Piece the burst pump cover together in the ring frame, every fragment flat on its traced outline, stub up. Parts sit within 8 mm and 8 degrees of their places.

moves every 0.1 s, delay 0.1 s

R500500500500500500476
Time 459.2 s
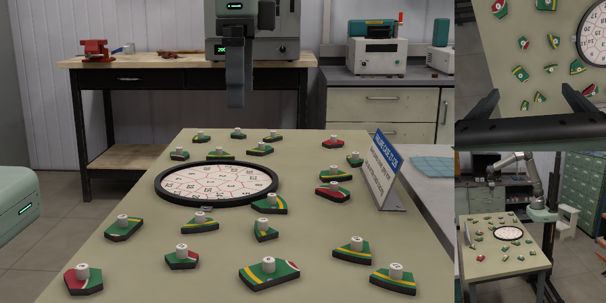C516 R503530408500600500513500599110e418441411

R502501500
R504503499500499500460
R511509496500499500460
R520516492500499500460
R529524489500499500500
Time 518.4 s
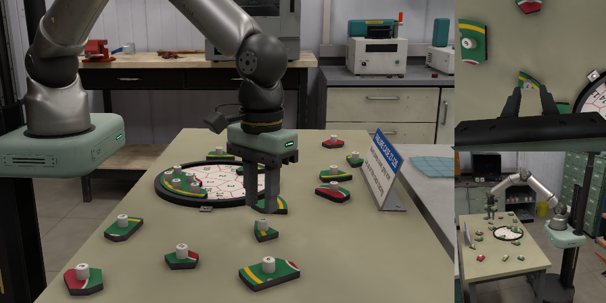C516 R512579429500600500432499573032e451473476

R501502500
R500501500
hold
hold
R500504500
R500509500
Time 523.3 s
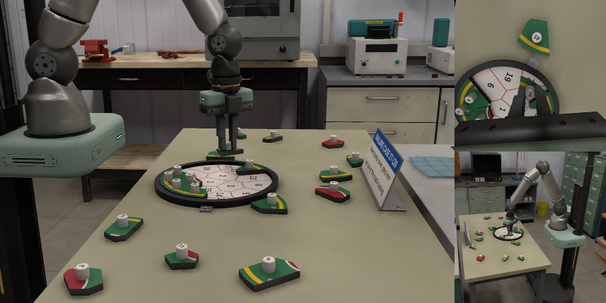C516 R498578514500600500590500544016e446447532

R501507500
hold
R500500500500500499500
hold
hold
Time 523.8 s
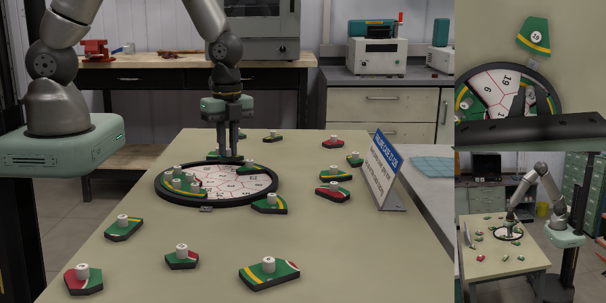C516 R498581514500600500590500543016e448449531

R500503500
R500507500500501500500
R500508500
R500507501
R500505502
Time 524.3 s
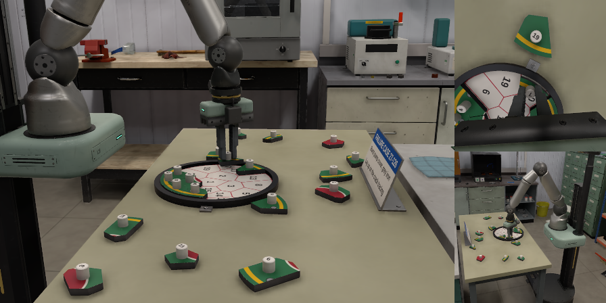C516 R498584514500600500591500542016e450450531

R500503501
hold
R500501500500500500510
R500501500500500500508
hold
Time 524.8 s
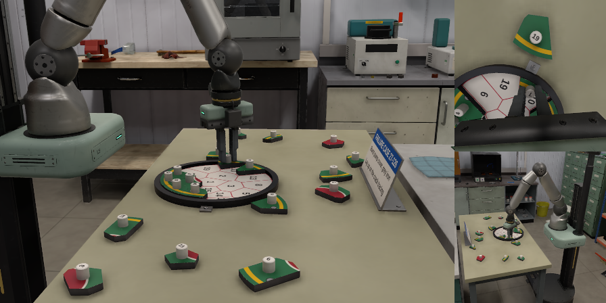C516 R498585514500600500591500542023e451451531

hold
hold
hold
R500492500
R501484500500499500508
R504478500500497500500
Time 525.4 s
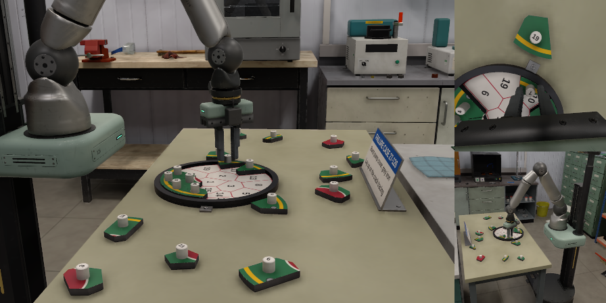C516 R498583514500600500590500543024e450450531

R509475501500495501500
R521479502500492500500
R535487502500490500500
R546495503500489500500
R551499504500489500500
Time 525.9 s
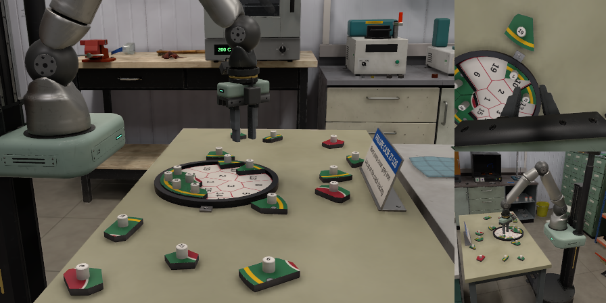C516 R510573515500600500584500555032e448448532

R553501504500489500500
R553501504500489500500
R553500504500489500500
R553500504500489499500
R553503504500489499500
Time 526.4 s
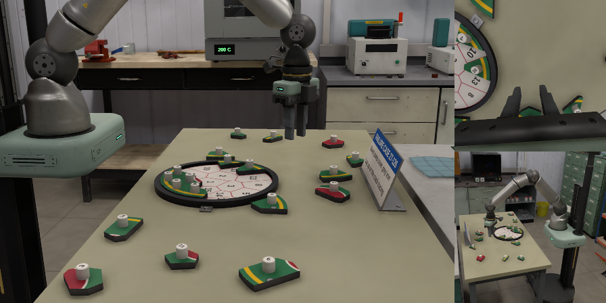C516 R539573517499600500570501571032e464462532

R553505504500489499500
R552508504500488499500
R548511504500489499500
R537512502500490499500
R526511502500490499500
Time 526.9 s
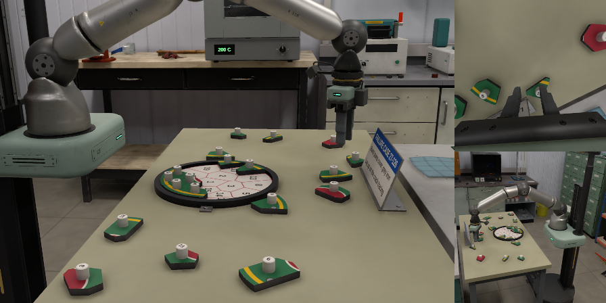C516 R567577520499600500553500585032e481485529

R514508501500494499500
R505506500500498500500
R501503500500499500500
hold
R500500500
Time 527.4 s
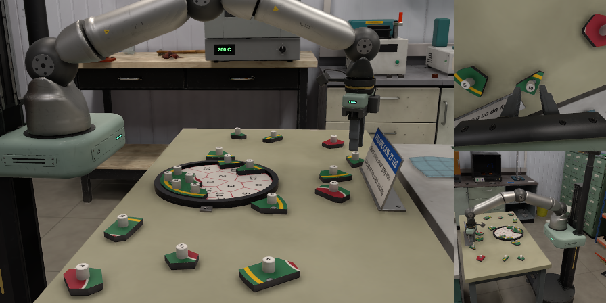C516 R572581520500600500546500589032e486495528

hold
hold
hold
R500504500
R501508500
R501512500
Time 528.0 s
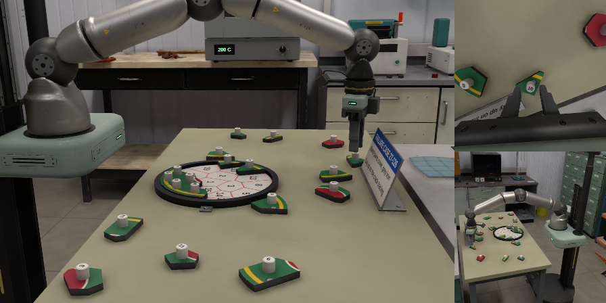C516 R572582520500600500546500589032e486495528

R500512500500500500493
R500510500
R501506500
hold
hold
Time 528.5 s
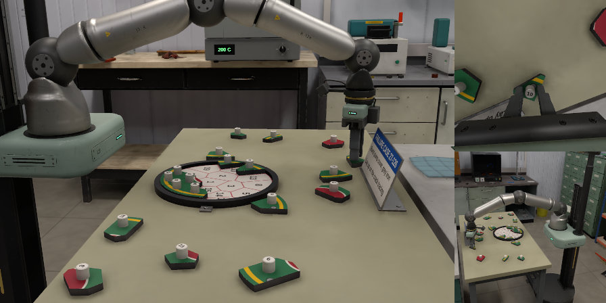C516 R573587520500600500546500589025e487499528

R499500500500500500475
hold
hold
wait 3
R500492500
R499483499500502500500
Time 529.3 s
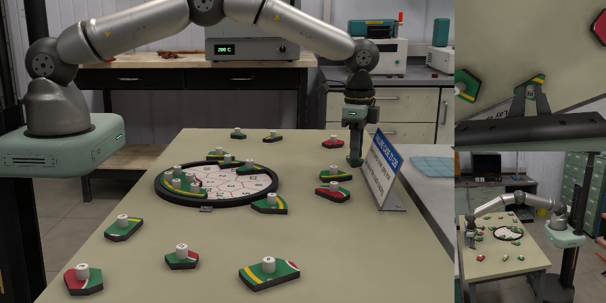C516 R572587520500600500546500589016e487498528

R493474498500507500500
R485470498500513500500
R475475496500516500500
R466485494500516500500
R460493493500517500500
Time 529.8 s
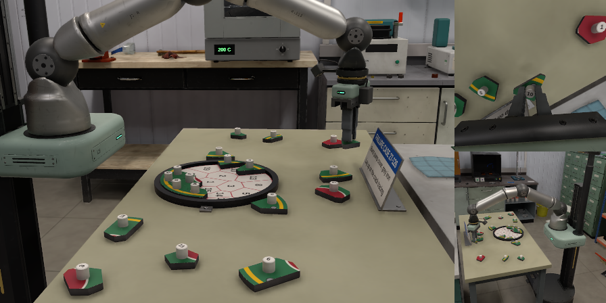C516 R566574519500600500561500579016e481485529

R458497493500517500500
R458499493500517501500
R458500493500517501500
R458500493500517501500
R458499493500517500500
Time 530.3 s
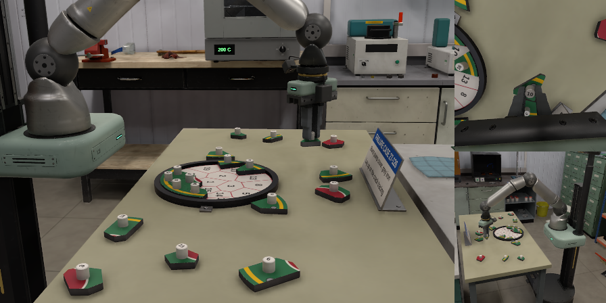C516 R543573515500600500583500555016e468466531

R458500492500517500500
R458500493500517501500
R459499493500517501500
R459500493500517500500
R459502492500517500500
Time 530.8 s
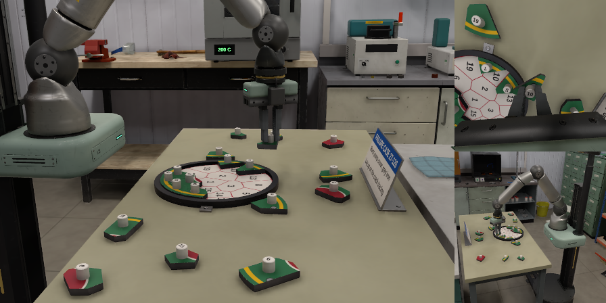C516 R519573511500600500597500525016e455454533

R462505493500517501500
R471509496500516501500
R480512497500515500500
R490512498500509500500
R496512499500503500500
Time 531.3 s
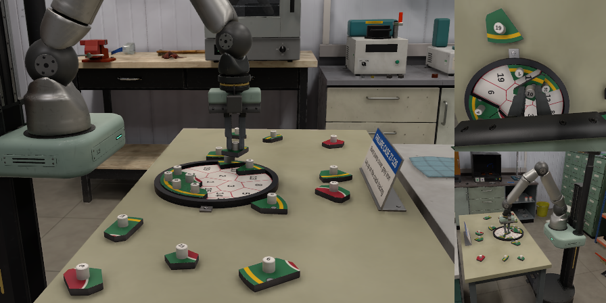C516 R501577508500600500600500493016e448449533

R500510500500501500500
R500507500
hold
hold
hold
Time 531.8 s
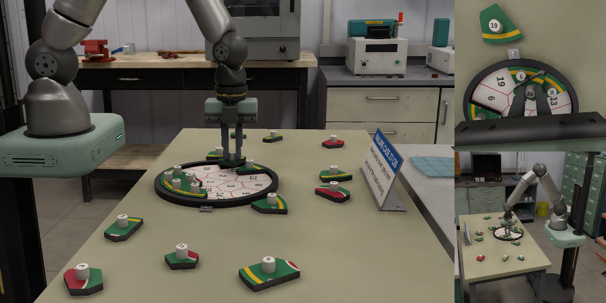C516 R500581507500600500600500490016e451451533

R501503500
R501507500
R502508501
R503507502
R503505501
R501502500
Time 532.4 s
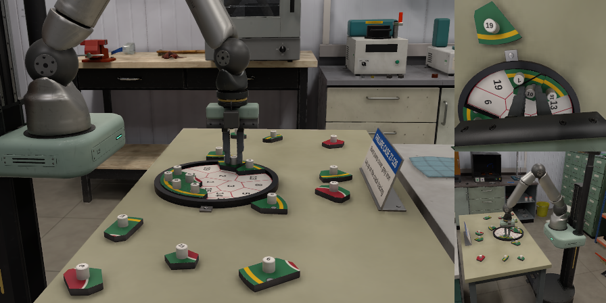C516 R501585508500600500600500490016e454453532

hold
R500500500500500500510
R500500500500500500508
hold
hold
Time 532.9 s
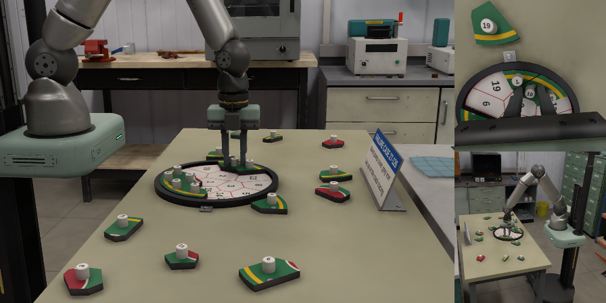C516 R502585508500600500600500490024e454453532

hold
hold
R500493500
R500485501500500500508
R501478504500499500500
R504475509500497500500
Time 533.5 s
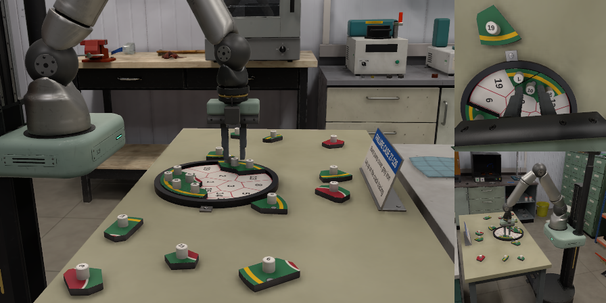C516 R501581508500600500600500490032e452452533

R508480520500496500500
R512488531500495500500
R517494541500494500500
R519498546500495500500
R519500548500495501500
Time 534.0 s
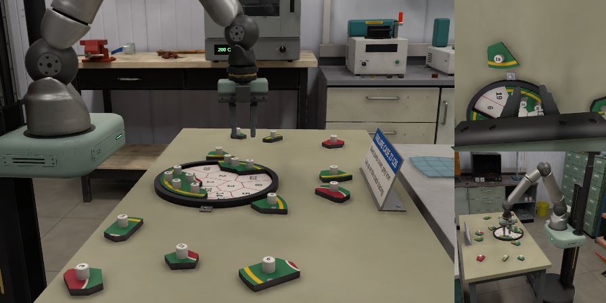C516 R508573524500600500600500499032e447449539

R520500549501494500500
R520501549501494500500
R519501548500495500500
R519503548500495500500
R520505548500494500500
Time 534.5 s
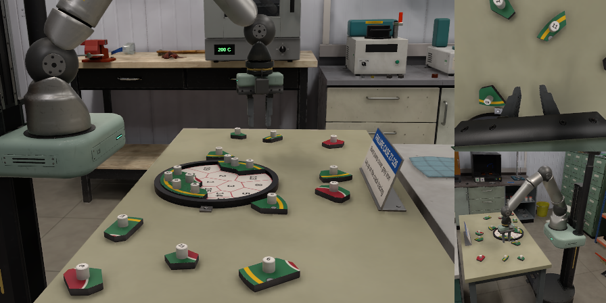C516 R519573551500600500600500510032e451453551

R519508546500494500500
R517510543501495499500
R514511534501495499500
R510511522500495500500
R505509511
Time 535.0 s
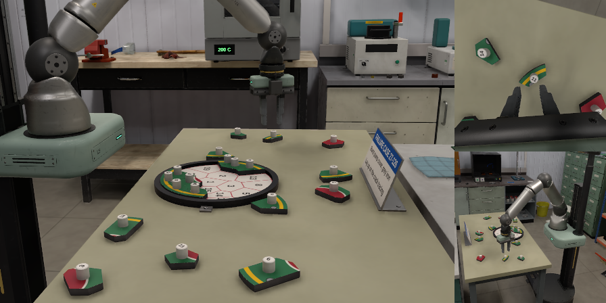C516 R528578574500600500598500520032e458462562

R501507504
hold
hold
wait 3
R500500499
hold
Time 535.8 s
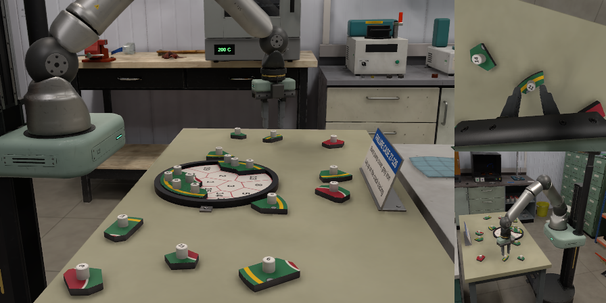C516 R529581576500600500598500522032e460465564

hold
hold
R501504500
R501508501
R501512501
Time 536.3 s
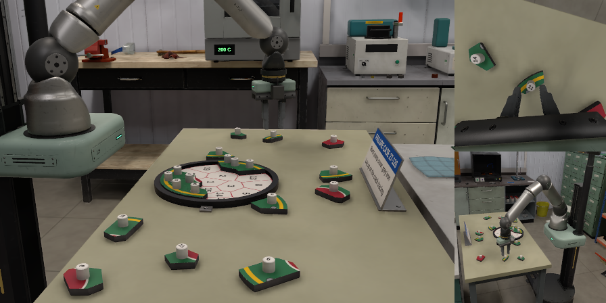C516 R529582575500600500598500522032e460465564

R501512500500500500493
R501509500
R500506500
hold
hold
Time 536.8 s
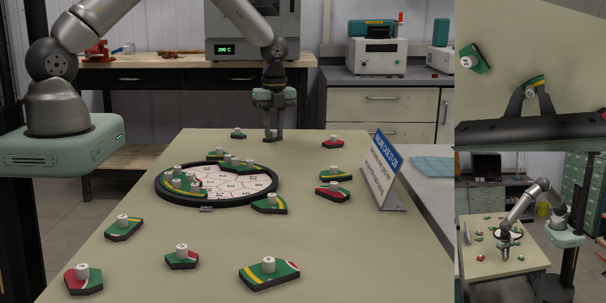C516 R529587576500600500598500522025e462468565

R500500500500500500475
hold
hold
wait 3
R500492500500499500500
R500483499500497500500
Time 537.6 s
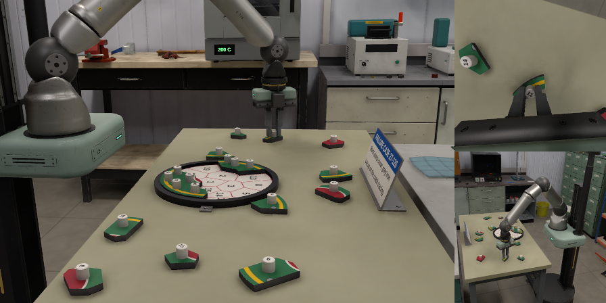C516 R529587576499600500598501522016e462468565

R498474494500492499500
R496471488500486500500
R494476480500483500500
R492486474500482500500
R491493470500481500500
